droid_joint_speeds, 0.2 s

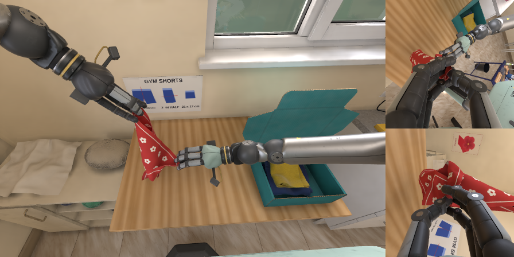R joints 79 55 -116 122 4 13 47, 420 22 225, 8 96 -28, -20 29 94, 0, tips 0 -4 145, 23 -5 144, 0 9 149, -23 -5 144. L joints 137 58 -116 121 -48 42 -135, 450 121 440, 0 -61 -79, -61 -63 48, 0, tips 0 2 144, 23 1 144, 0 -12 150, -23 3 144. Torso joints 835. Base. Camera 133 -5 720, 66 -4 -75, -6 -100 0

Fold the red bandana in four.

[0.24, 0.18, -0.05, 0.19, -0.26, -0.10, -0.34, 1.00, 0.000, 0.000, 0.000, 0.000, 0.000, 0.000, 0.000, 0.000, 0.000, 0.000, 0.000, 0.000, 0.00, 0.02, -0.04, 0.04, 0.00, -0.06, 0.51, 1.00, 0.000, 0.000, 0.000, 0.000, 0.000, 0.000, 0.000, 0.000, 0.000, 0.000, 0.000, 0.000, 0.000, 0.000, 0.000, 0.00]
